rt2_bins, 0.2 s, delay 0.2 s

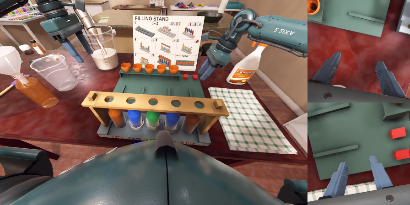R 541 -187 110, -1 30 -95, 100 0 -1, 40. L 491 318 204, -1 -20 -98, -100 1 1, 64. Base. Head 5 50. Camera 106 7 395, 64 6 -76, 9 -100 0

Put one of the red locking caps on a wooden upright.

0 156 125 114 123 127 129 163 128 128 128 128 128 128 107 128 128 128 128 128
